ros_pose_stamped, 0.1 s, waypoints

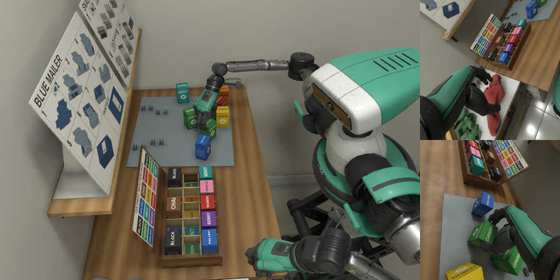R 425 -427 89, 0 0 -100, 68 73 0, 49, tips 15 13 124, 23 78 125, 6 77 125, -10 40 60, -21 39 55. L 376 297 243, 0 0 -100, -77 64 0, 60, tips 15 -9 125, 24 -84 126, 6 -84 125, -10 -40 66, -21 -39 59. Base. Camera 571 683 1026, -10 -73 -68, -99 14 -1
right_pose: {position: {x: 0.4252, y: -0.4271, z: 0.0893}, orientation: {x: -0.367, y: -0.930, z: 0.000, w: 0.002}}
right_gripper: {position: 0.0490}
right_thumb: {thumb_x: 0.0153, thumb_y: 0.0134, thumb_z: 0.1242}
right_index: {index_x: 0.0232, index_y: 0.0775, index_z: 0.1255}
right_middle: {middle_x: 0.0062, middle_y: 0.0771, middle_z: 0.1251}
right_ring: {ring_x: -0.0097, ring_y: 0.0400, ring_z: 0.0600}
right_little: {little_x: -0.0208, little_y: 0.0394, little_z: 0.0546}
left_pose: {position: {x: 0.3764, y: 0.2968, z: 0.2431}, orientation: {x: -0.423, y: 0.906, z: 0.001, w: 0.000}}
left_gripper: {position: 0.0598}
left_thumb: {thumb_x: 0.0153, thumb_y: -0.0091, thumb_z: 0.1246}
left_index: {index_x: 0.0240, index_y: -0.0841, index_z: 0.1255}
left_middle: {middle_x: 0.0064, middle_y: -0.0838, middle_z: 0.1253}
left_ring: {ring_x: -0.0100, ring_y: -0.0402, ring_z: 0.0660}
left_little: {little_x: -0.0213, little_y: -0.0388, little_z: 0.0592}
base: {forward: 0.0000, left: 0.0000, turn_left: 0.000}

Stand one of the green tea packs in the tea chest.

right_pose: {position: {x: 0.4255, y: -0.4262, z: 0.1077}, orientation: {x: -0.367, y: -0.930, z: 0.000, w: 0.002}}
right_gripper: {position: 0.0353}
right_thumb: {thumb_x: 0.0161, thumb_y: 0.0231, thumb_z: 0.1236}
right_index: {index_x: 0.0228, index_y: 0.0730, index_z: 0.1251}
right_middle: {middle_x: 0.0061, middle_y: 0.0713, middle_z: 0.1242}
right_ring: {ring_x: -0.0098, ring_y: 0.0402, ring_z: 0.0588}
right_little: {little_x: -0.0211, little_y: 0.0404, little_z: 0.0519}
left_pose: {position: {x: 0.3763, y: 0.2968, z: 0.2431}, orientation: {x: -0.418, y: 0.908, z: 0.000, w: -0.002}}
left_gripper: {position: 0.0600}
left_thumb: {thumb_x: 0.0151, thumb_y: -0.0092, thumb_z: 0.1246}
left_index: {index_x: 0.0240, index_y: -0.0839, index_z: 0.1256}
left_middle: {middle_x: 0.0064, middle_y: -0.0831, middle_z: 0.1253}
left_ring: {ring_x: -0.0102, ring_y: -0.0401, ring_z: 0.0652}
left_little: {little_x: -0.0211, little_y: -0.0387, little_z: 0.0591}
base: {forward: 0.0004, left: 0.0001, turn_left: 0.001}
